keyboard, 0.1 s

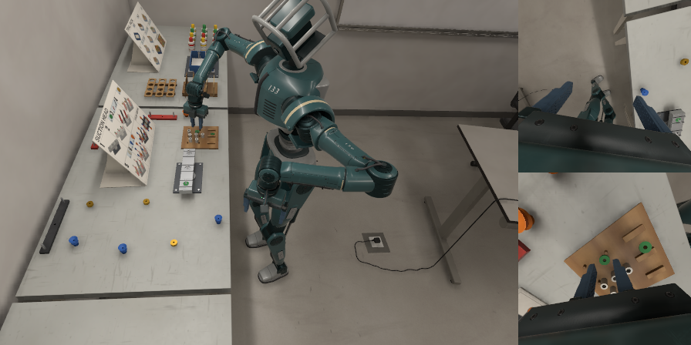R -233 1070 1333, 0 100 -1, 95 0 -32, 30. L 80 880 660, 0 100 0, -94 0 35, 110. Base. Camera 1970, 5 72 69, 100 -7 0

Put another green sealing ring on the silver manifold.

R> f7
